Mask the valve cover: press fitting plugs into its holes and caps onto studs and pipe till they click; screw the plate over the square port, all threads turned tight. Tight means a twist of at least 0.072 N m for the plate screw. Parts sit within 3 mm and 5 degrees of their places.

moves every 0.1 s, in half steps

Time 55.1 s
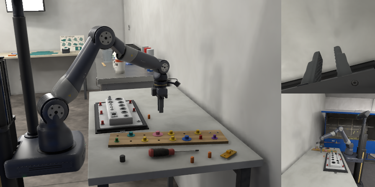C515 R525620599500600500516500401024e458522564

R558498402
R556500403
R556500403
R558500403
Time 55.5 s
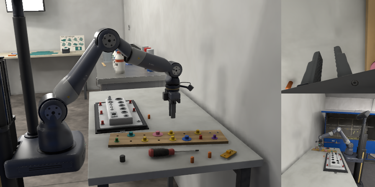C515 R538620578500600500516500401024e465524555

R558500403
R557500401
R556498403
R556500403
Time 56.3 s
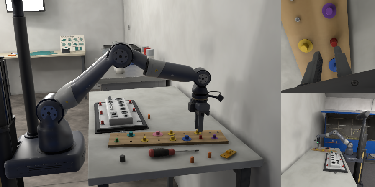C515 R560621540499600500516500401024e480538537

R515516474501500498500
R504510491
R499504497
hold
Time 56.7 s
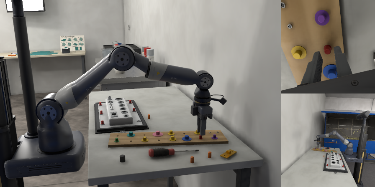C515 R563624537500600501516501401024e482540535

hold
hold
hold
R497498501
hold
R497498501
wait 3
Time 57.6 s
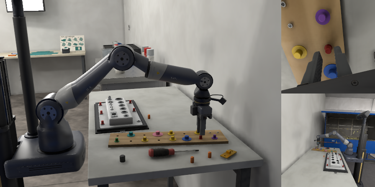C515 R562623537500600500516500401024e482540536

R498508499
R498518499
R498524499
R498522499
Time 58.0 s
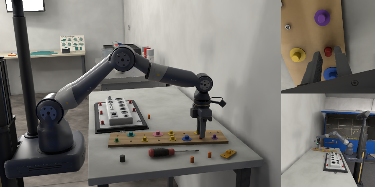C515 R562627537500600500516500401024e482541536

R498512499
hold
hold
R498498499500500500476
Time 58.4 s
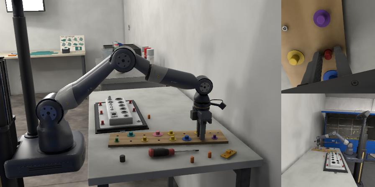C515 R562629537500600500516500401024e483542536

hold
hold
hold
hold
hold
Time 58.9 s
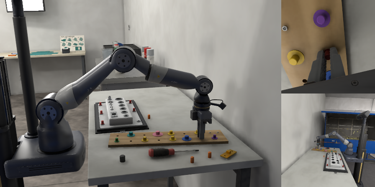C515 R562629537500600500516500401010e483542536

R500486500
R496472503
R483454512
R465446527
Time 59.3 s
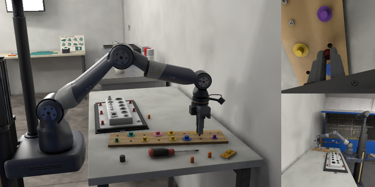C515 R560622539500600500516500401010e481539536

R441458545
R423478558
R415488566
R413492569
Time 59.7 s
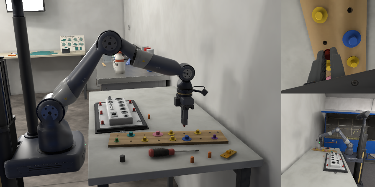C515 R544617551501600500516500401010e469526541

R414494568
R414494568
R415494566
R415494566
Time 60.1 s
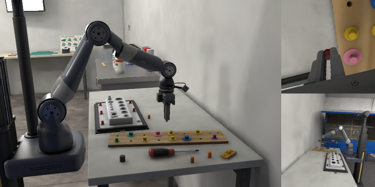C515 R526617566500600500516500401010e457517547

R414494568
R414494568499500502500
R416494564
R416496564
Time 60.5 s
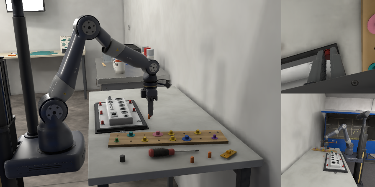C515 R508616581500600500516500401010e445511551

R421500562
R432504554
R456512532
R480516515
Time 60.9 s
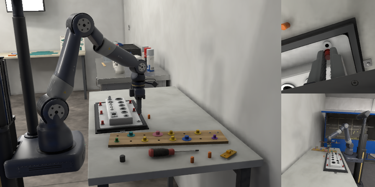C515 R496617590500600500516500401010e438508554

R494512504
hold
hold
R499498497
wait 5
